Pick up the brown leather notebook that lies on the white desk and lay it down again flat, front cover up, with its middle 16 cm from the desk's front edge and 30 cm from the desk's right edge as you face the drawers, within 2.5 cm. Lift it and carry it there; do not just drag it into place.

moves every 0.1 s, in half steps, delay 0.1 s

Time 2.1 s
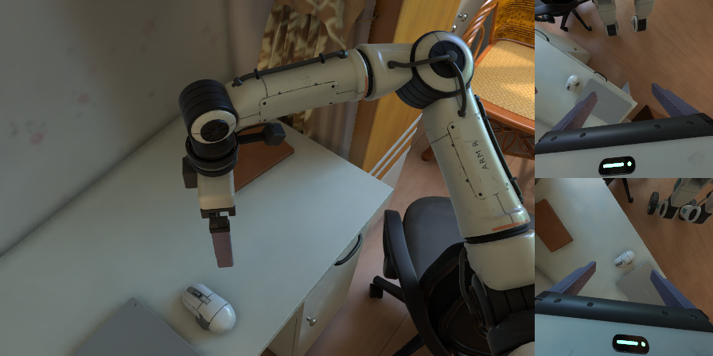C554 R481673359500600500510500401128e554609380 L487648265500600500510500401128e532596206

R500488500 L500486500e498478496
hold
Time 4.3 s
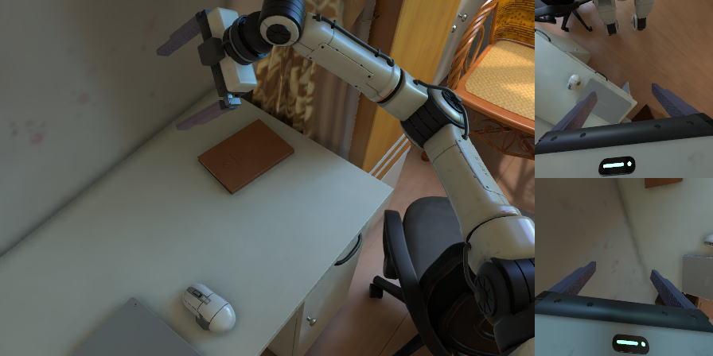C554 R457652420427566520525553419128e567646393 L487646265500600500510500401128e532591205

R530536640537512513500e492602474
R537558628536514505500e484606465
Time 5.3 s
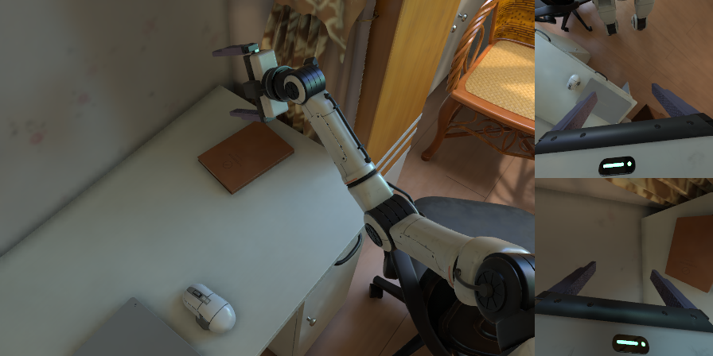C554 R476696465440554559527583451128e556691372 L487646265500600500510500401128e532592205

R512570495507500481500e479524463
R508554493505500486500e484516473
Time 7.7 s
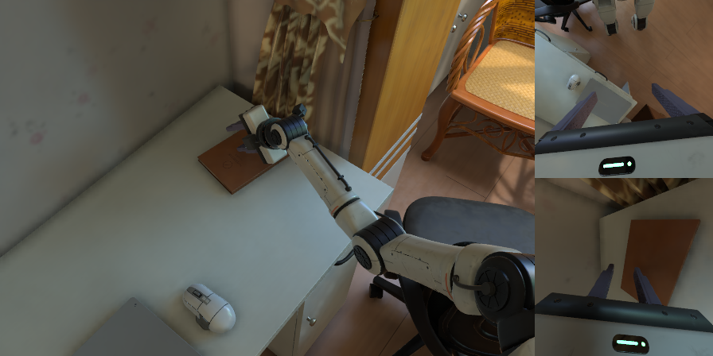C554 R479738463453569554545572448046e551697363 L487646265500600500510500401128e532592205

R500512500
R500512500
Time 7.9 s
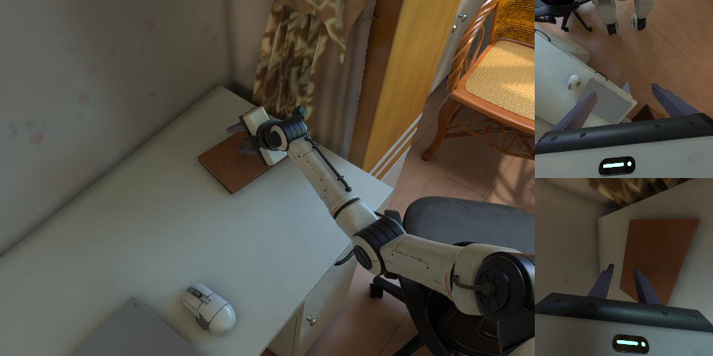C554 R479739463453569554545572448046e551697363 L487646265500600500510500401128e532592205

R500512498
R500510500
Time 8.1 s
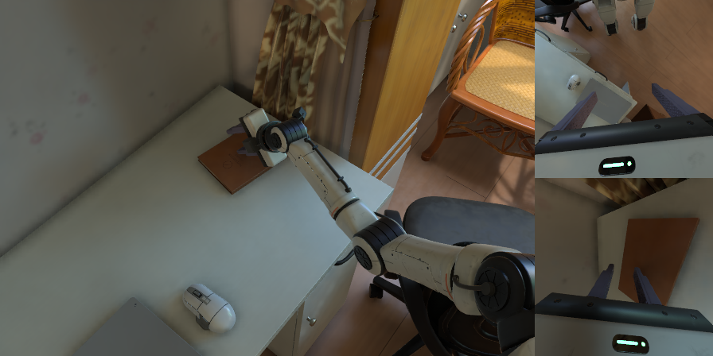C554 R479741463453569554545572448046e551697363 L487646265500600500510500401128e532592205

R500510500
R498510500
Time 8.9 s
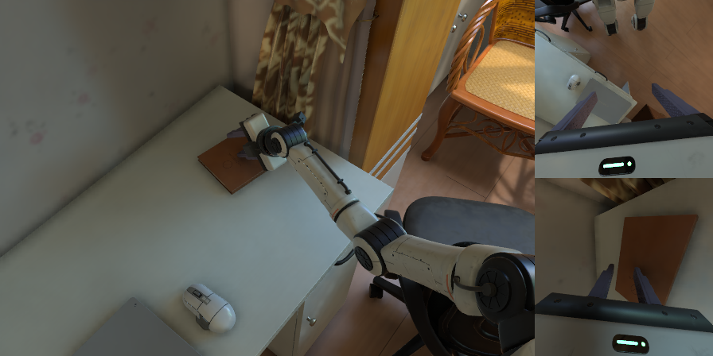C554 R478744463452569555545573448045e551697363 L488646264500600500510500401128e532592205

hold
hold
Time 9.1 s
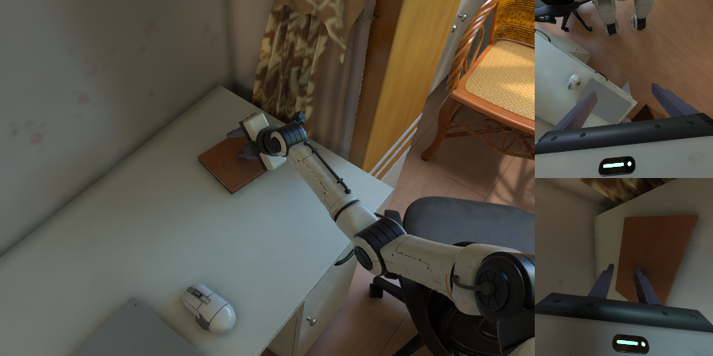C554 R478743463453569554545572448046e551698363 L487646264500600500510500401128e532592205

hold
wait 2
Re513498511
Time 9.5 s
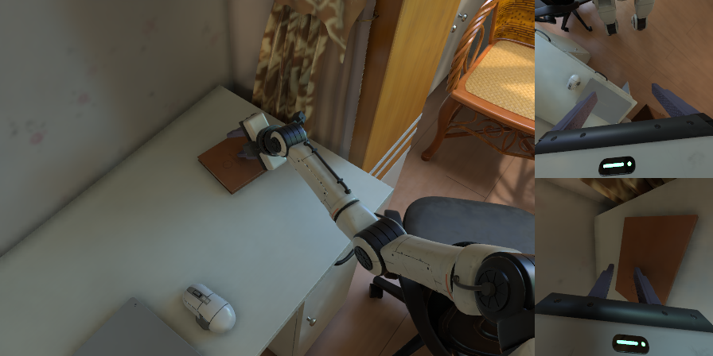C554 R478743463453569555545572448046e551697363 L487646264500600500510500401128e532592205

Re530494524
Re538490531
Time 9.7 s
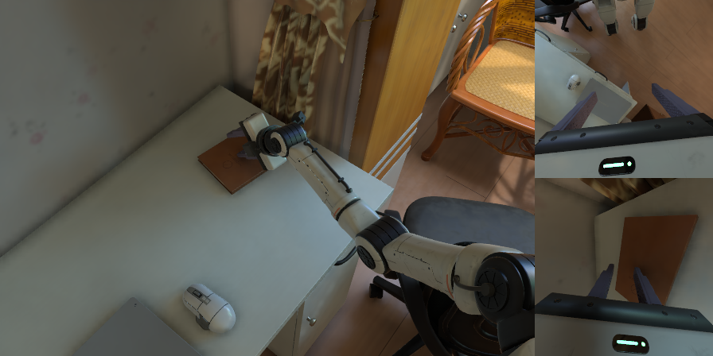C554 R478743463453569555545572448046e552697364 L487646264500600500510500401128e532592205

Re538486533
Re537482536
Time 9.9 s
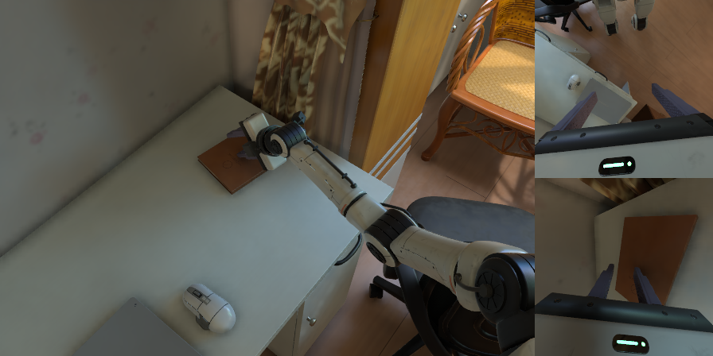C554 R478743463453569555545572448046e557696367 L487646264500600500510500401128e532591205

Re535478536
R500504500e528476532
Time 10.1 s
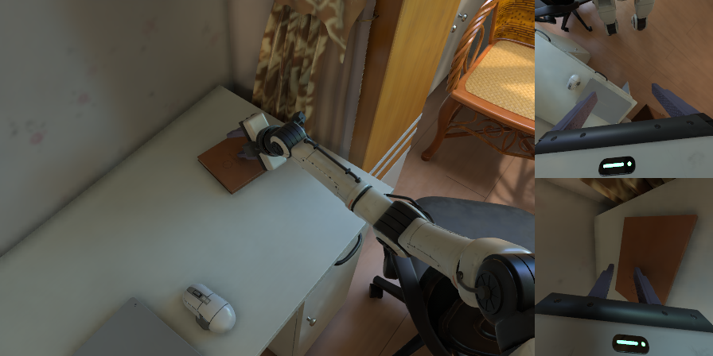C554 R478743463453569555545572447046e561694370 L487646264500600500510500401128e532591205

R500510500e515482521
R502516498e509492509
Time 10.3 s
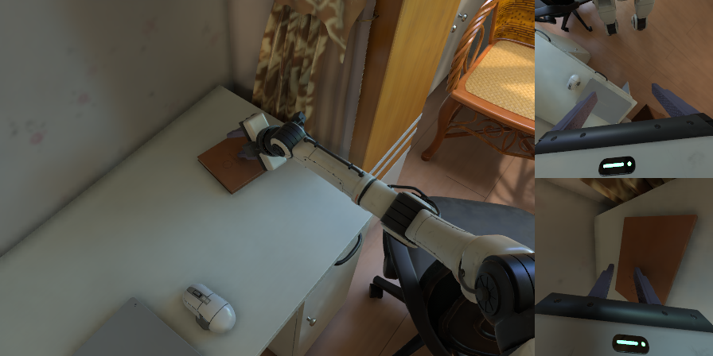C554 R478744463453569555545572448046e564692374 L487646264500600500510500401128e532592205

R505516486e518508499
R512514467500498500500e533524488
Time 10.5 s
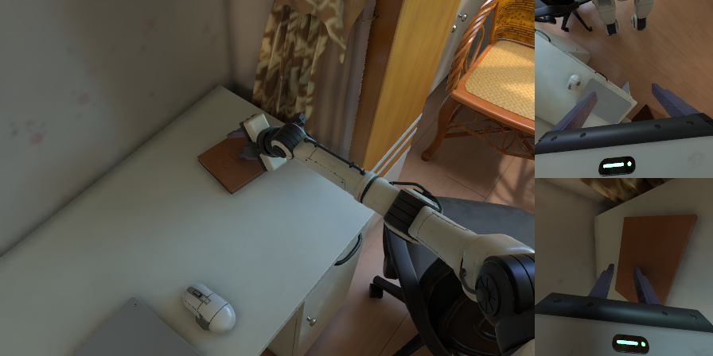C554 R479744463452568555545573448045e566691375 L488646264500600500510500401128e532591205

R522514440500496500500
R533514422500496500500
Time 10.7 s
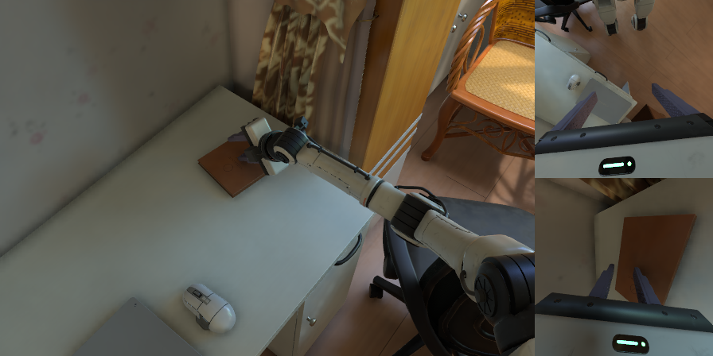C554 R480744458451568555545574449045e569693374 L487646264500600500510500401128e532592205

R538514411502496502500
R539514405502494504500
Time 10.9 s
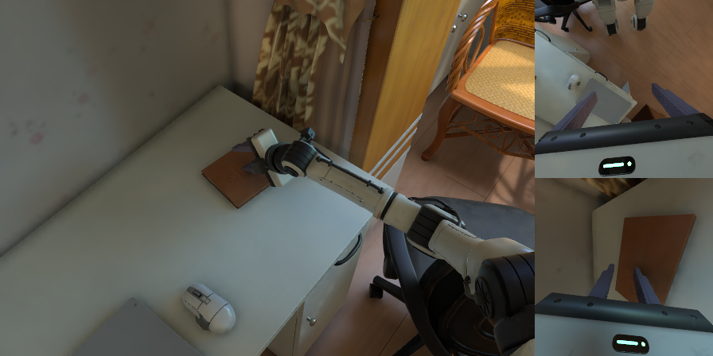C554 R483743449450566555545575451045e577697371 L487646264500600500510500401128e532592206

R541514401502494504500e574540437
R543512401502496502500e567536431
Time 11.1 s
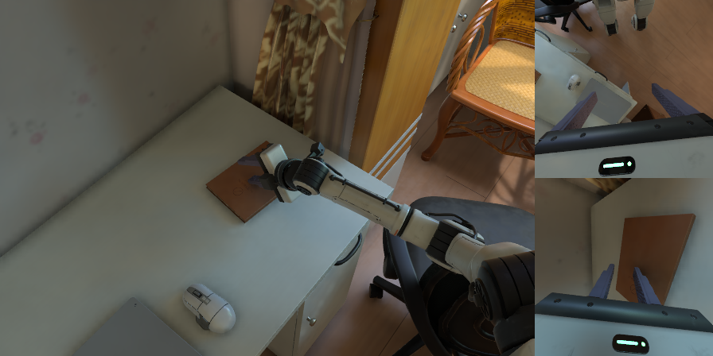C554 R486743442448565555544576453045e586702365 L487646264500600500510500401128e532592206

R543512399502496502500e565530429
R498502504500500500500
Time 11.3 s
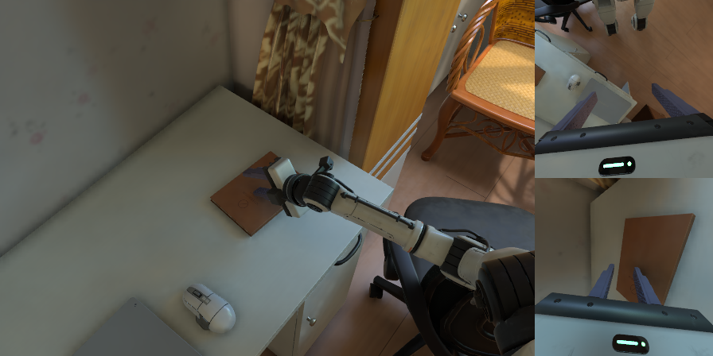C554 R490743432446563556544578455045e592705359 L487646264500600500510500401128e532591206

hold
hold
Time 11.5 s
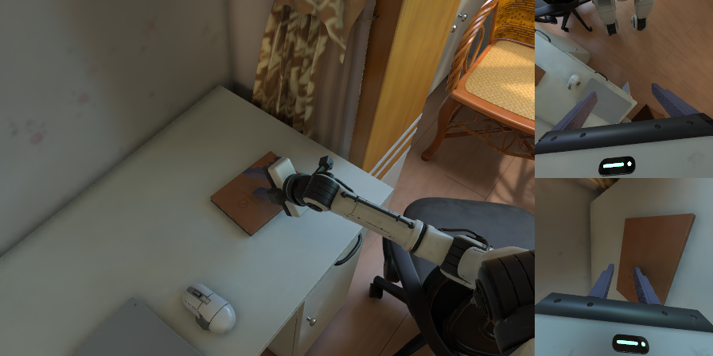C554 R489743432446563556544578455046e592705359 L488646265500600500510500401128e532592205

hold
hold
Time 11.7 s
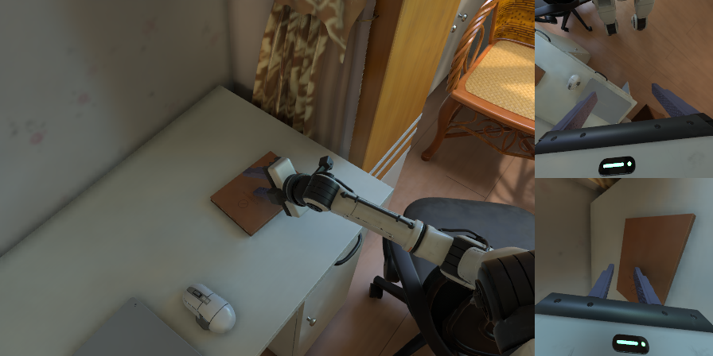C554 R489743432446563556544578455046e592705359 L488646264500600500510500401128e532592205

R500510502
R498514500
R491516491
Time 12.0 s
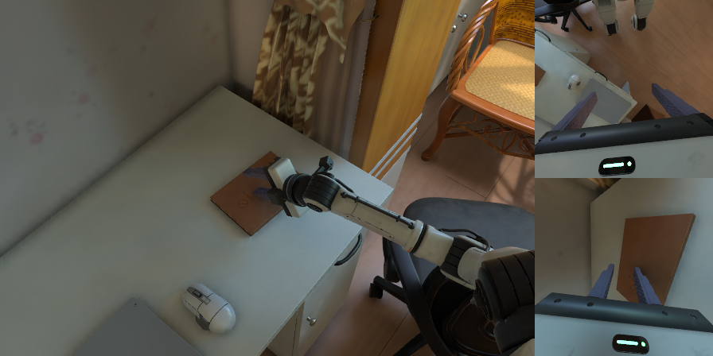C554 R489743432445562556544578455045e592705359 L488646264500600500510500401128e532591205

R480514473
R469514452
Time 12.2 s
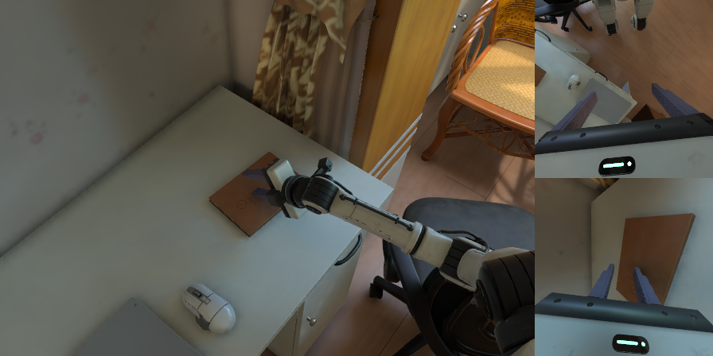C554 R488743431445562556543578456045e592705358 L488646264500600500510500401128e532591205

R459514435
R463514422498498500500
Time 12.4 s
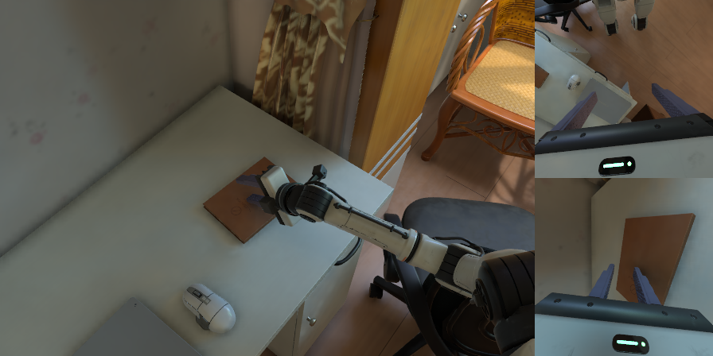C554 R485743426445562557543579456045e590707356 L488646264500600500510500401128e532591205

R472514416498496500500
R496514414496496498500 L500500502
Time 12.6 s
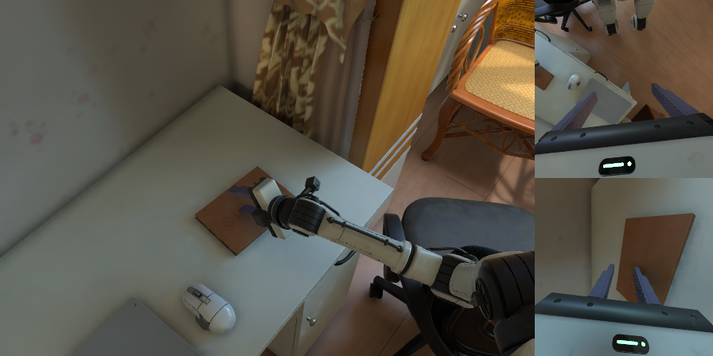C554 R481743417445561556543579457044e587710352 L488646264500600500510500401128e532591205

R522514416496496498500
R547514423498494500500
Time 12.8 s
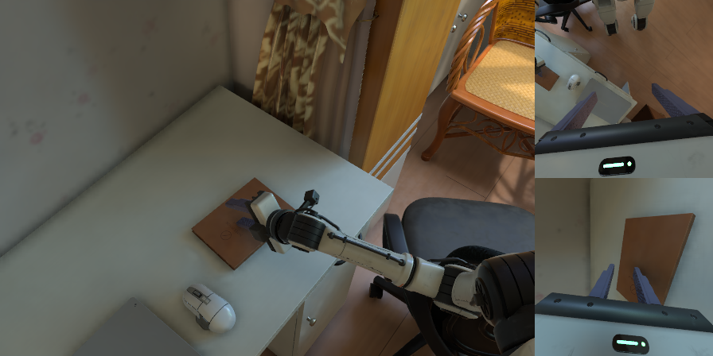C554 R481743408444561555544579457044e588712348 L488646264500600500510500401128e532591205

R561514432498494500500e573500449
R568514437498494498500e575494449
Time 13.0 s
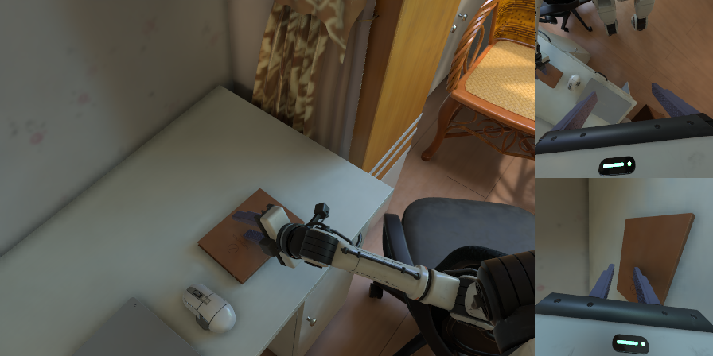C554 R484743402442561555544580458044e594713343 L488646264500600500510500401128e532591205

R568514439498494498500
R570514439
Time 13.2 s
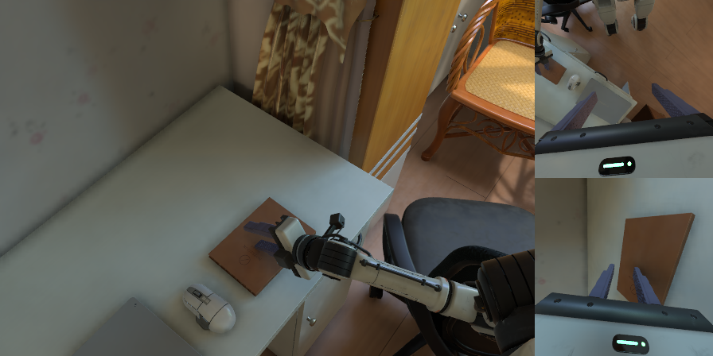C554 R493743393440560553544580460044e603712337 L488646264500600500510500401128e532591205

R570514439498496496500
R566514441500494496500
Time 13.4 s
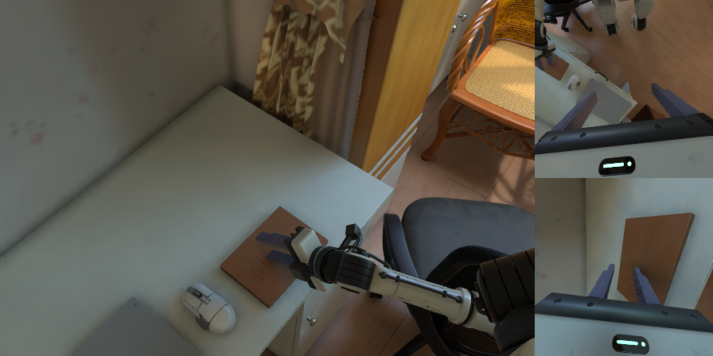C554 R498743388439560552544580460044e611710332 L488646264500600500510500401128e532591205

R561512448
R549512460498498496500
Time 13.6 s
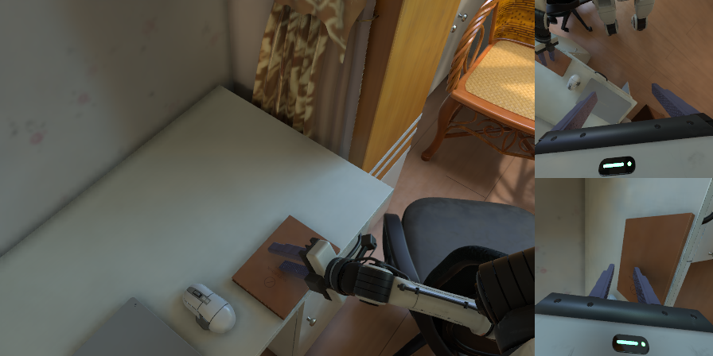C554 R506743380437559551546581463044e619707326 L488646264500600500510500401128e532591205

R534512476498498496500
R519500489
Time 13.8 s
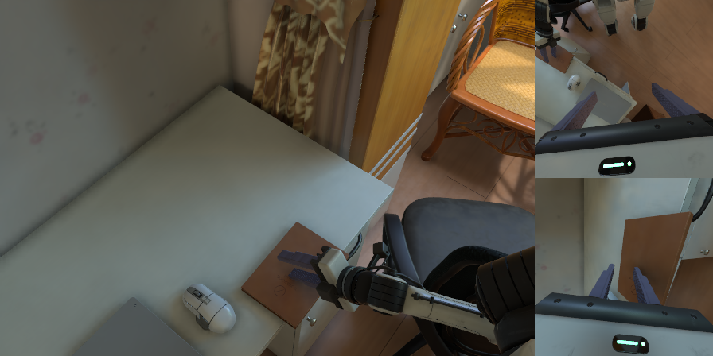C554 R511743376437559550546581463044e624704322 L488646264500600500510500401128e532591205

R510486495
R504468502
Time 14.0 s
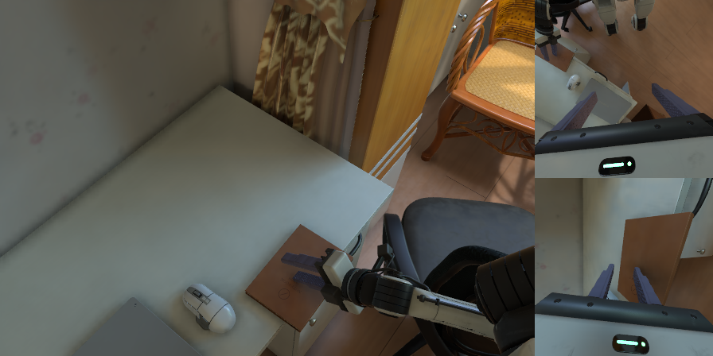C554 R512743375438560550547580462046e626702321 L488646265500600500510500401128e532591205

R500456502
R500470502
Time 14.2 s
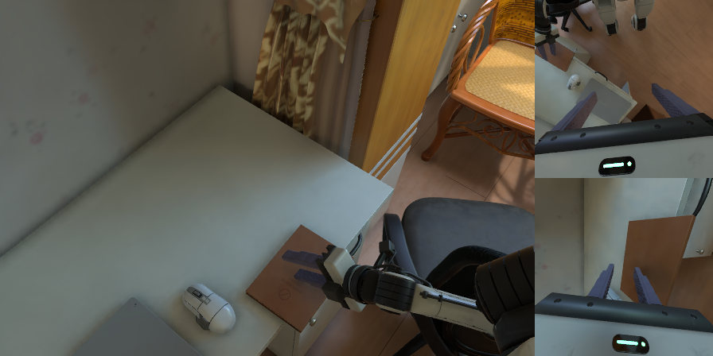C554 R513739375438561550547580462046e627702322 L488646265500600500510500401128e532591205

hold
R498498502
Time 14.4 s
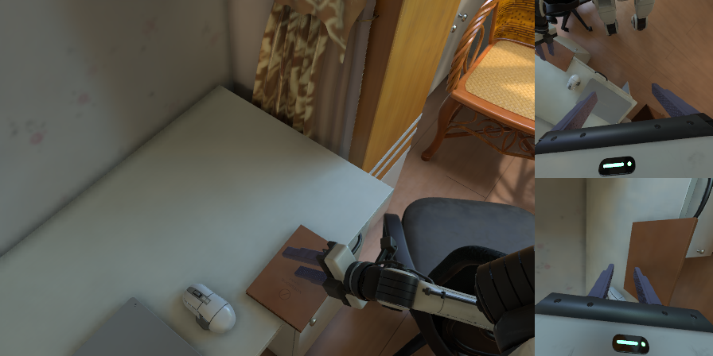C554 R512736375438561550547579462046e627702323 L488646265500600500510500401128e532591205

hold
hold
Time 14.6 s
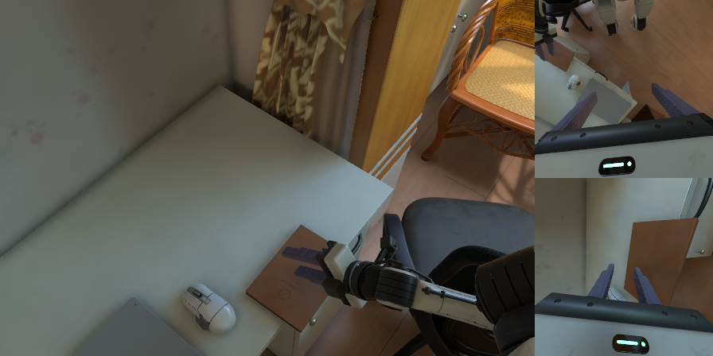C554 R512736375438561550547580462046e627702323 L488646265500600500510500401128e532591205

R502500502
R508502505502504502500e508494497
R517504509506508502500e514490499
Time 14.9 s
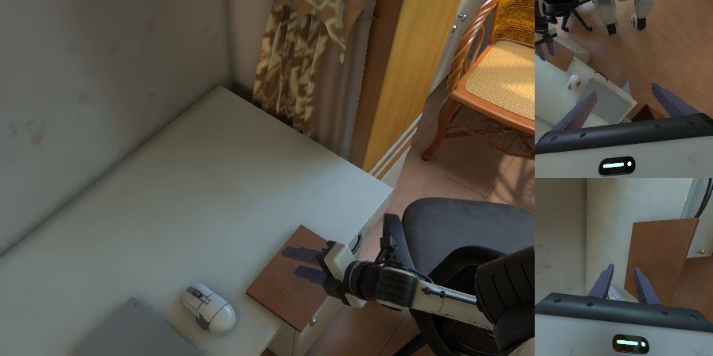C554 R512736375438561550547580462046e627702323 L488646265500600500510500401128e532591205

R521506511508510501500e518484505
R525504510510510505500e523478508
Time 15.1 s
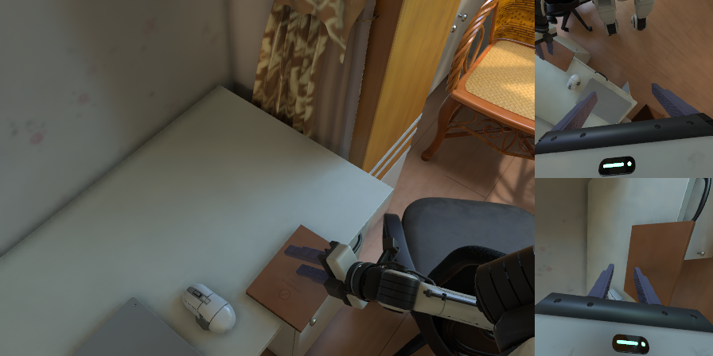C554 R514736376439559553546581462046e628701323 L488646265500600500510500401128e532591205

R527500508513510507500e529474510
R526496502513508509500e529470512
